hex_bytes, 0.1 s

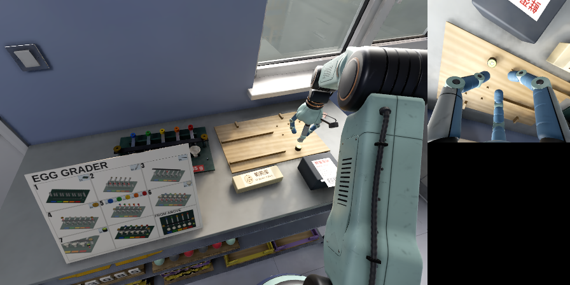R 354 597 582, 0 100 0, -98 0 -19, 37, tips 0 -26 147, 23 14 146, -23 13 147. Base. Head -15 48. Camera 704, 0 74 67, 100 0 0

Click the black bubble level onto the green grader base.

8047C089F800800800BD2800800800800800800800800800800800800800800
